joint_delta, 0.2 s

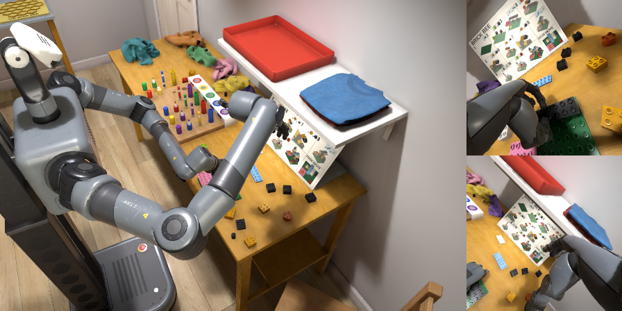R joints 66 74 -42 94 -97 73 -163, 602 -197 339, -1 1 -100, 96 30 0, 96, tips 17 -13 122, 29 106 123, 6 107 125, -18 107 121. L joints 52 17 -76 93 17 -91 98, 533 -78 35, 0 0 -100, -97 -23 0, 7, tips 17 -29 108, 25 -61 109, 6 -44 67, -13 -41 60. Torso joints 611. Base. Camera 194 -824 1045, 30 62 -72, 90 -43 1

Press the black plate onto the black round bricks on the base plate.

R502497499497499501500500t500500500 L498504499505500499499493t502497499i500503499m500500500r500500500 B500500500
